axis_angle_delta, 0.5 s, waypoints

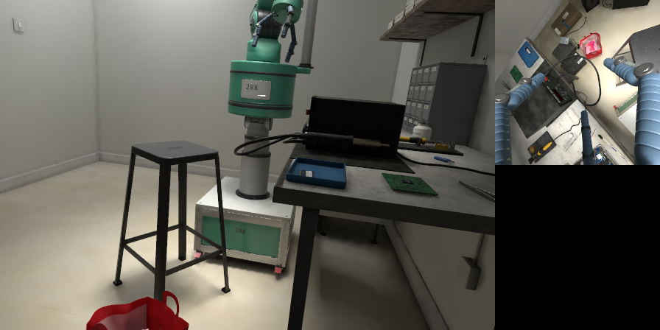R 622 141 1046, 51 -11 -85, -11 -99 6, 128. Camera 1762 312 938, -95 -19 -24, -22 97 8

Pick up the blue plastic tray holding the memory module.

position: 3.2 1.9 -0.4; rotation: 0.58 -0.47 -0.67 1.5; gripper: 8.8
